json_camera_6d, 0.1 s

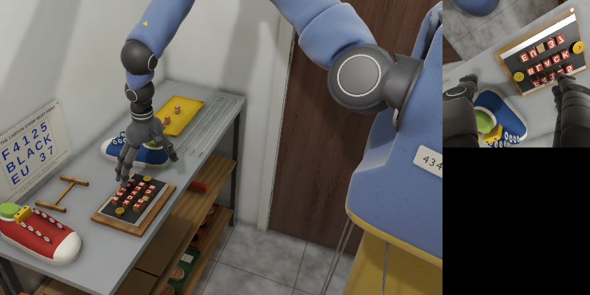R -220 59 1176, -3 80 60, -80 34 -49, 152, tips 0 -90 178, 15 88 179, -15 88 179. Base. Camera 1670, 2 -80 -60
{"arm": {"position": [-0.220, 0.059, 1.176], "rotation": [0.595, 0.498, -0.631, -0.803, 0.343, -0.487], "gripper": 0.152, "thumb": [0.000, -0.090, 0.178], "index": [0.015, 0.088, 0.179], "middle": [-0.015, 0.088, 0.179]}, "base": [0.000, 0.000, 0.000]}

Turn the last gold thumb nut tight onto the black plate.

{"arm": {"position": [-0.220, 0.059, 1.176], "rotation": [0.602, 0.494, -0.627, -0.798, 0.348, -0.492], "gripper": 0.152, "thumb": [0.000, -0.090, 0.176], "index": [0.015, 0.087, 0.178], "middle": [-0.015, 0.087, 0.178]}, "base": [0.000, 0.000, 0.001]}
